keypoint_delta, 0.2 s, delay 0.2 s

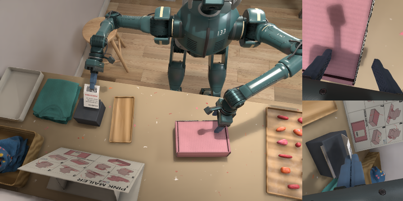R -342 947 549, -17 47 -86, -9 -88 -47, 0. L 224 1027 385, -18 98 -8, 4 9 100, 76. Base. Camera 1114, -6 90 44, 100 7 0

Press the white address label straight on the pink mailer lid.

R575495441506499499507499499 L499484496502498510501501500 B500500500
